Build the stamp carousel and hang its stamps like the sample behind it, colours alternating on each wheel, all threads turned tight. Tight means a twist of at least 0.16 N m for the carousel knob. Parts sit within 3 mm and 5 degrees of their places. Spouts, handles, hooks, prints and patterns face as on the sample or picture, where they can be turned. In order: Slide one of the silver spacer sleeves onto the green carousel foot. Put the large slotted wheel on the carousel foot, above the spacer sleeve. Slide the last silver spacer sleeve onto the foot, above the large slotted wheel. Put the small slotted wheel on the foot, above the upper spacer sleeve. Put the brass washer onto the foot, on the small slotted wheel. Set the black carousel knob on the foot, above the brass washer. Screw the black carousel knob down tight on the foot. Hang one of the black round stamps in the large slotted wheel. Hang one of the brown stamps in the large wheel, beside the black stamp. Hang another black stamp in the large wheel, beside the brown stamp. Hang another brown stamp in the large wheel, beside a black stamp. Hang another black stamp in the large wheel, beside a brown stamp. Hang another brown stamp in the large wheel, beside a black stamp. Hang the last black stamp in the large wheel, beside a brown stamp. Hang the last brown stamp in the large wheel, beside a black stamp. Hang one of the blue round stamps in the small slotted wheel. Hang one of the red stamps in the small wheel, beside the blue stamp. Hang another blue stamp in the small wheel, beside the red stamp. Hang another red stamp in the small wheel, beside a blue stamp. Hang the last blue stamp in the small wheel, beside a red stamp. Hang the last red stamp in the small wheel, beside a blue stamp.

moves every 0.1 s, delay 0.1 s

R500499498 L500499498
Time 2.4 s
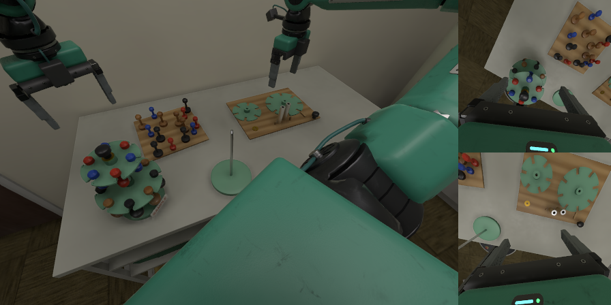C551 R544580392501600499570500572110e614511332 L421567334500600500570500572110e381526251

R500497498 L500497498
R500491498e499494502 L500492499e501493502
R500483499e499485502 L500484499e501485502
R500476499e499479502 L500477498e501479502
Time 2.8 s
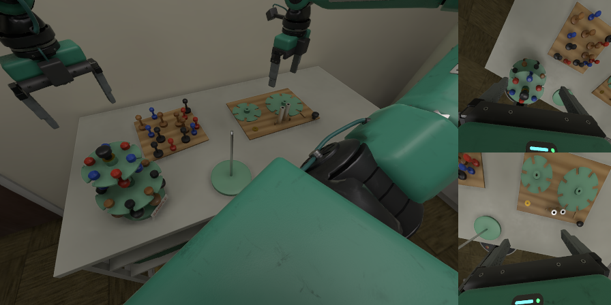C551 R544579392501600499570500572110e614512332 L421567334500600500570500572110e381527251

R500472498e499479502 L500472497e502477502
R500473498e499479501 L500472498e502477502
R500477499e499481502 L500478499e501480502
R501480499e499481503 L501481499e501481502
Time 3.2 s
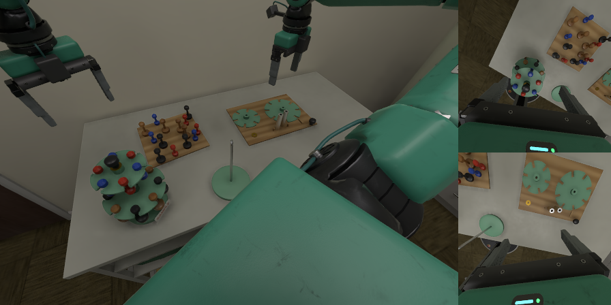C551 R544578392501600499570500572110e614511332 L421565334500600500570500572110e381526251

R500478499e499480502 L500479498e501480502
R500478498e499481502 L500478498e501480501
R500479498e499482503 L500479498e501482501
R500480498e499482503 L500480498e501482502
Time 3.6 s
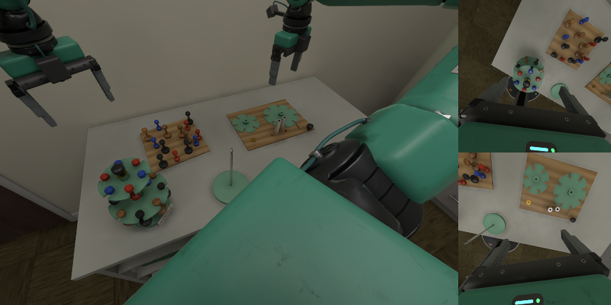C551 R544578392501600499570500572110e614511332 L421566334500600500570500572110e381526251

R500480498e499481503 L500480498e501481502
R500481498e499481503 L500481498e500481502
R500485498e499482504 L500485498e500483502
R500492498 L500492498
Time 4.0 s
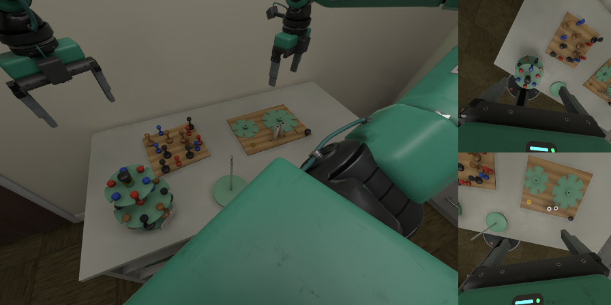C551 R544579392501600499570500572110e614511332 L421566334500600500570500572110e381527251

hold
L500500499
hold
hold
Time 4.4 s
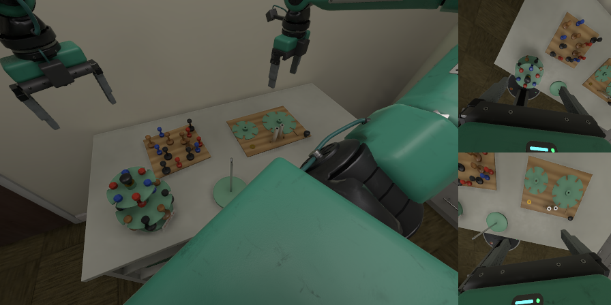C551 R544580392501600499570500572110e614511332 L421568334500600499570500572110e381526251

hold
hold
R500500498
R500502499500501501500e503509504
R499504498500502502500e506516505
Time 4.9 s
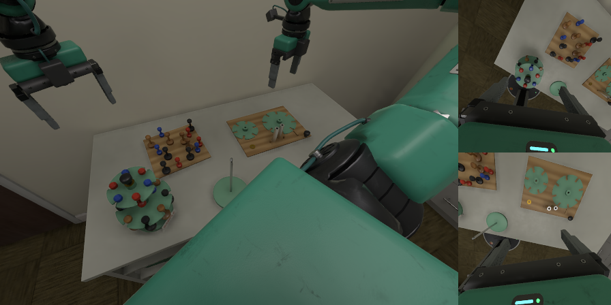C551 R544580392500600499570500572110e614511332 L421567334500600500570500572110e381526251

R497506498500502503500e507520506
R495508498501502504500e507523507
R493510497500503504500e507526508
R490510497500503504500e506531511
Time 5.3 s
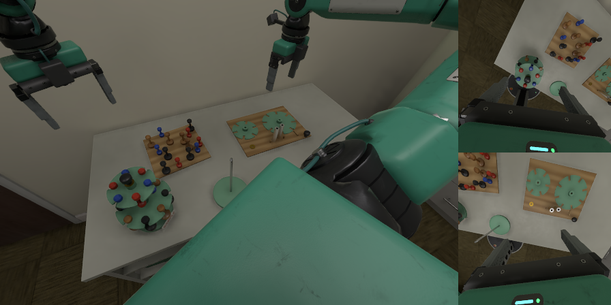C551 R542584392495600499572504569110e617518334 L421567334500600500570500572110e381526251

R486511498500502505500e504533513
R482511498501502505500e502536515
R477511497501502505500e499538517
R472509496501501505500e494537520
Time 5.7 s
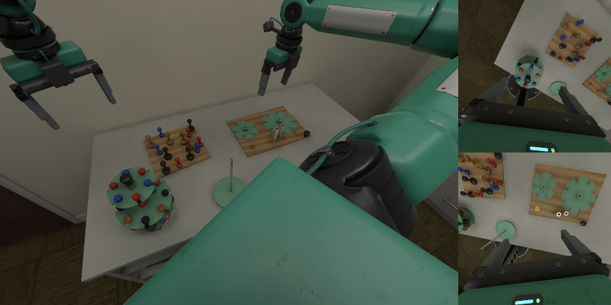C551 R536589392489599500574508567110e619531338 L421568334500600500570500572110e381526251

R467508496502500505500e491539522
R462505495502500505500e487537524
R458502494503499505500e482533526
R456499493503499505500e476528528
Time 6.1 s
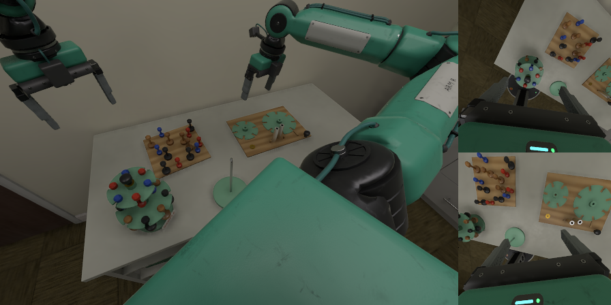C551 R521592390481598502573512567110e616546346 L421568334500600500570500572110e381526251

R453497490502498505500e471525528
R451498486500497504500e467520529 Le502500502
R451497483499496503500e463514530
R450493481500495502500e460507530
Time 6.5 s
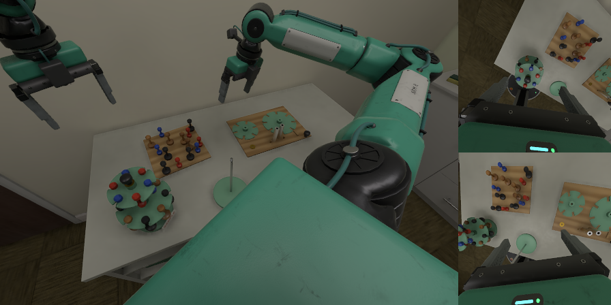C551 R503592386476597503570515569110e605556357 L421567334500600499570500572110e381526251

R453491479501495500500e460503527
R458489480503495500500e462498523
R462488480504496499500e463493521
R466487481504496499500e464488517 Le502501502
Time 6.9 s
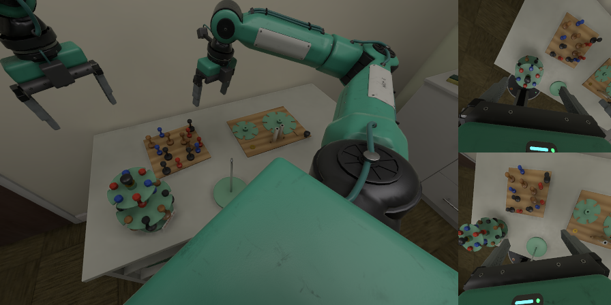C551 R483589379475597504565514575110e589558368 L422568334500600500570500572110e381526251

R470486483504496499500e466486514
R474486485505497498500e469485512
R478487486505498498500e472484509 Le500503501
R482489487505498499500e477484506
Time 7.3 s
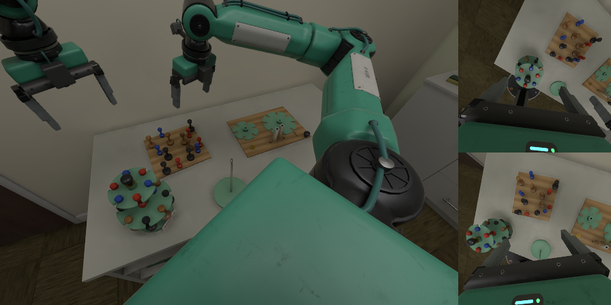C551 R471584372478597509562507578110e575553374 L422568334500600500570500572110e381526251

R486490489504499499500e481486504
R489491491504499499500e484487503
R492493493503499499500
R495495496
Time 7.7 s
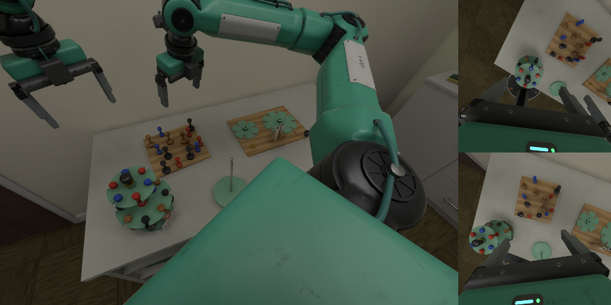C551 R466579369479597515560501580110e568545376 L422567334500600500570500572110e382526251

R498498497
hold
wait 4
R500498497
hold
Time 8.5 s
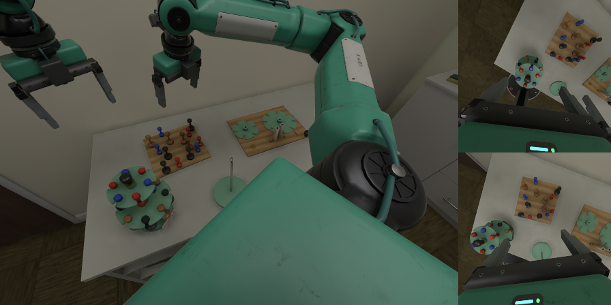C551 R465579368479597515560501580110e566544376 L422567334500600500570500572110e382526251

hold
hold
B498497496
B494489485
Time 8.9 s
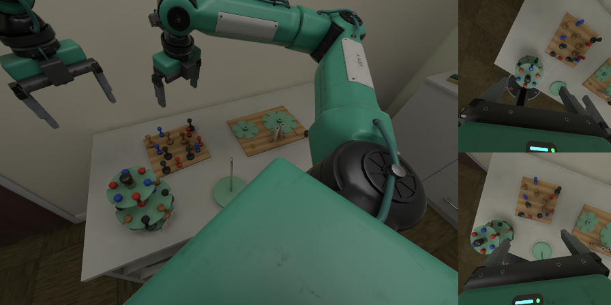C551 R465579368479597515560501580110e566544376 L422567334500600500570500572110e382526251

B487478470
B479466454
B473457442
B469451433
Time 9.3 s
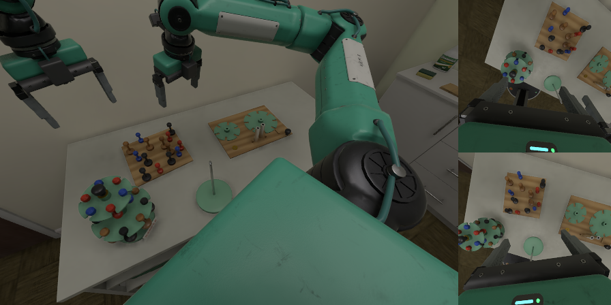C551 R466578368480597515560500580110e563544377 L423567334501600500570500572110e381525248

B466449428
B466449428
B468452432
B472457440
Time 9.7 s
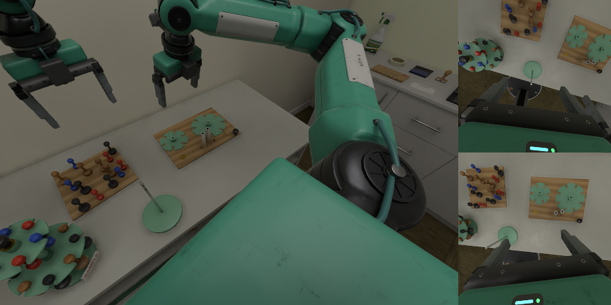C551 R465579367479597515560501580110e559544376 L422567334500600499570501572110e377525246

B478466452
B485476466
R496499497501500499500 B493488482
hold
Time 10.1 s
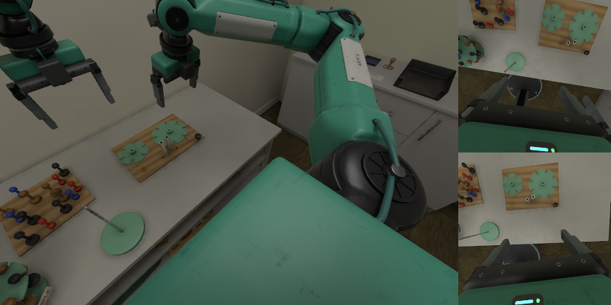C551 R464578367479597515560501580110e561544376 L421567334499600499570501572110e378526248

hold
hold
hold
hold
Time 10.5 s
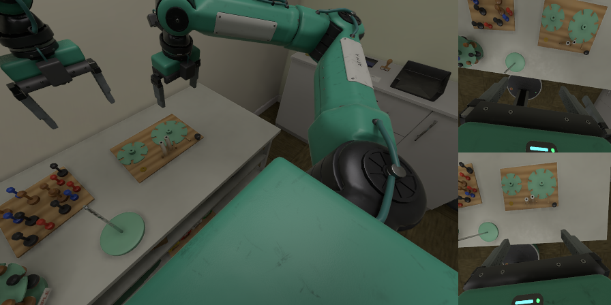C551 R465579368480597516560500580110e566543377 L422567334500600500570500572110e382526251

hold
hold
hold
R497505502501496501460 L500499490500502500500
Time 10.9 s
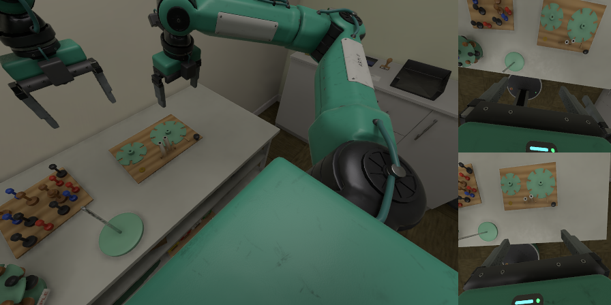C551 R465578368479597516560500580110e565544376 L422567334500600500570500572110e381526251

R496513508502492502460 L503499481501505500500
R495521514503488504460 L505499468501508500500
R491527517503485505464 L505499457500510499500
R489530519504483506500 L505499450500512499500
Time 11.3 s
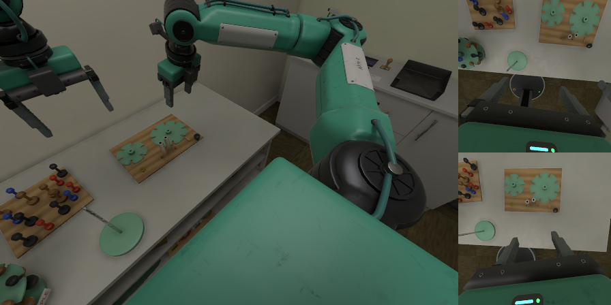C551 R463585372474595515549500587060e568547376 L423567325500600500576500566110e378526246

R488531519503482507500 L504499446500513500500
R489531519503481507500 L505499445500514500500
R489531519503481507500 L506500445499513500500
R489531519502482507500e502511499 L506500445499513500500e485502467
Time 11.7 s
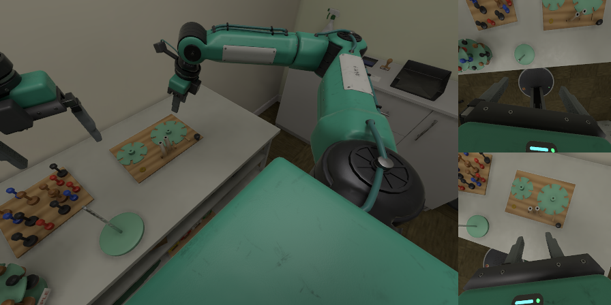C551 R458599381462592510524500597046e572554375 L425567304500600501587499550110e369527233

R489530519501482507500 L505500445499514500500e486502466
R489530518501482507500 L505499445499514500500e487503466
R489531517501482507500 L505499446499513500500e488504467
R490531518500482507500 L505499449499512500500e489505468
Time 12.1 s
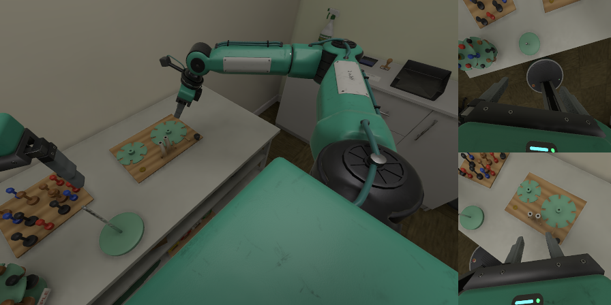C551 R453612389451587499498500600046e572558375 L427567282500600501595500533110e363528218

R490530518500482507500 L504500454499511500500e492505472
R490531518499482507500 L503500462499510500500e493505475
R490530517499481507500 L503499470499508499500e495504480
R491530516499482506500 L502499478500505499500
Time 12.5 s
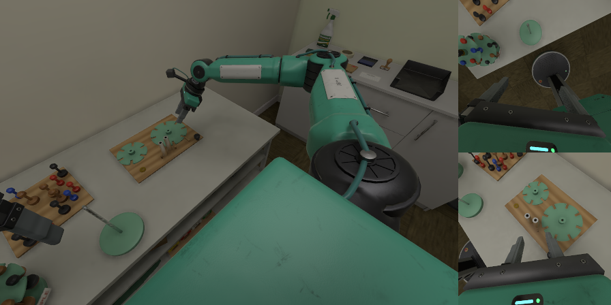C551 R449626397445582484472501596046e568565376 L429567265500600500598500518110e360529206

R490530513499484506500 L502500486500503500500
R489527508499487505500 L501500492
R490522503499491503500
R491515499
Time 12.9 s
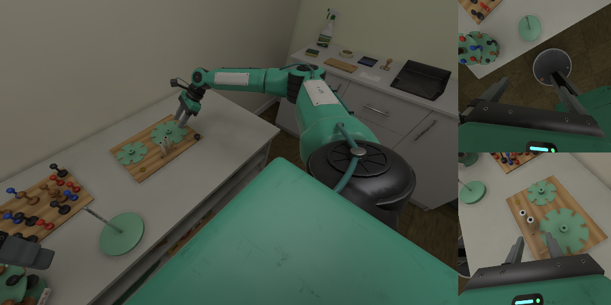C551 R445638402444577469452500588046e558575377 L430567260500600500599500514110e359530202

R493510496 L501499498
R496504496
hold
hold
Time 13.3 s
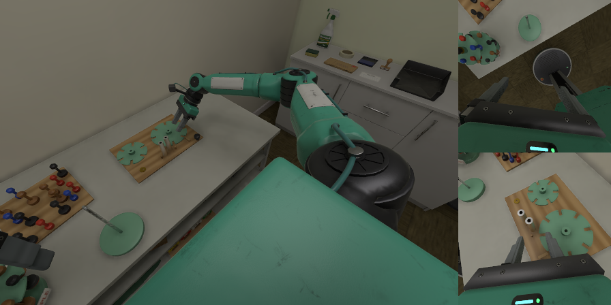C551 R442642402444577468450500587046e553578377 L430567260500600500599500514110e359530202

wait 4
R501498500 L501499497
R502498500
hold
hold
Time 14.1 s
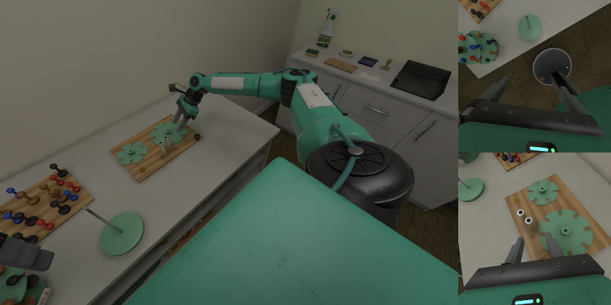C551 R442642402444577468451500587046e554578377 L430567259500600500599500514110e359530202

hold
R495504494
R490510489
R486515484
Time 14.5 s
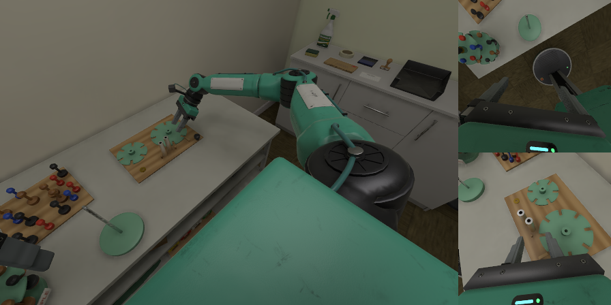C551 R441644401444577468450500587046e553578377 L430567259500600500599500514110e359530202

R485517483
R485517484e485508499
R488516488e486507499
R488514491e485507499
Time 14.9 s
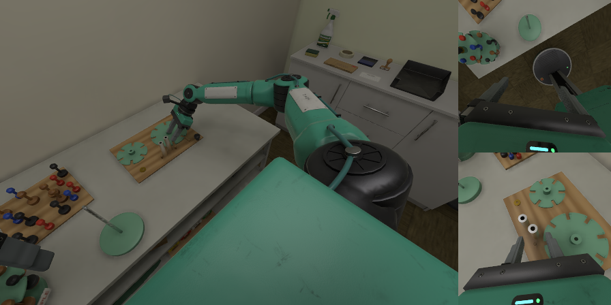C551 R435651395444577468450500587046e549582376 L430567259500600500599500514110e359530202

R489514492
R491511494
R494508496
R497503498
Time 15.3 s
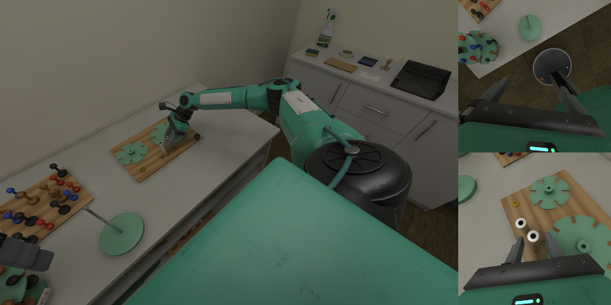C551 R431657392444577468450500587046e544585376 L430567259500600500599500514110e359530202

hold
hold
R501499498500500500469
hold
